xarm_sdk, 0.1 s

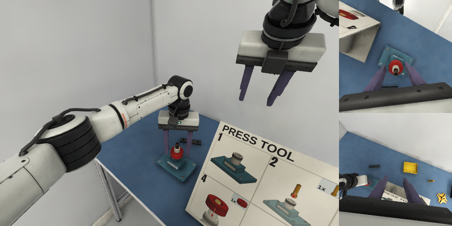R 549 -182 1199, 40 -14 -90, -34 -94 0, 55. L 590 18 941, 0 0 -100, 0 100 0, 66. Base. Camera 159 8 1391, 84 8 -54, 9 -100 0
right.set_servo_cartesian([548.8, -182.2, 1199.2, -179.9, -25.4, -20.0])
right.set_gripper_position(366)
left.set_servo_cartesian([589.8, 18.1, 941.3, 179.8, -0.2, 179.8])
left.set_gripper_position(441)
base.move(0.0, 0.0, 0.0)

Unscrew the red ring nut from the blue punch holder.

right.set_servo_cartesian([548.8, -182.4, 1199.4, -179.9, -25.4, -20.0])
left.set_servo_cartesian([590.8, 18.2, 933.3, 179.8, -0.2, 167.8])
